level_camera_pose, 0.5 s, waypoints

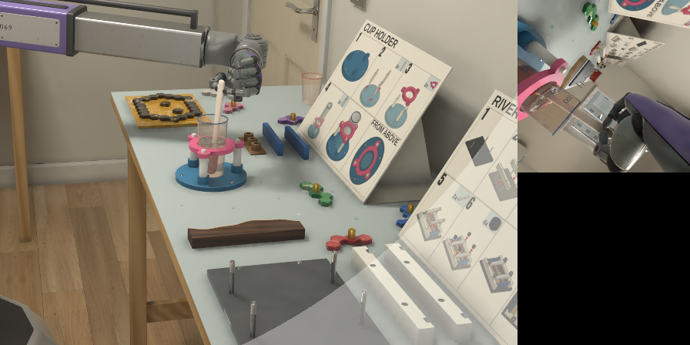R -58 470 1593, -71 2 -71, 71 0 -71, 0, tips 17 37 104, 19 58 104, 7 33 70, -8 29 64, -17 31 56. Base. Camera 659, 2 37 93, 100 -4 0
R486618648429502429571500429000t500500500i500500500m500500500r500500500l500500500 B500500500

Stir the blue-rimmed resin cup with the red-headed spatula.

R478618650430502429571500430000t500502497i501494496r500500499l501500501
